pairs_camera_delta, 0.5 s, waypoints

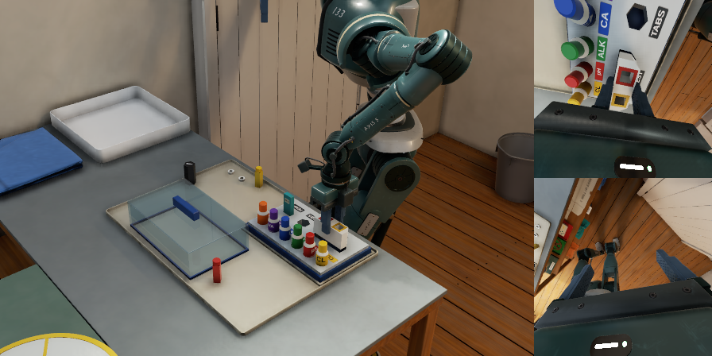R -10 -516 2038, 0 85 53, -3 -53 85, 110. L 154 111 1546, -1 85 53, 76 -34 55, 31. Base. Camera 985, 0 -85 -53

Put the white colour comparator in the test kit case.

R: position x=+0 y=+0 z=+0 | L: position x=-2 y=+11 z=+7 rotation rx=+0.0 ry=-0.1 rz=+0.0 grip=-7 | base forward=+0 left=+0 turn_left=+0.0
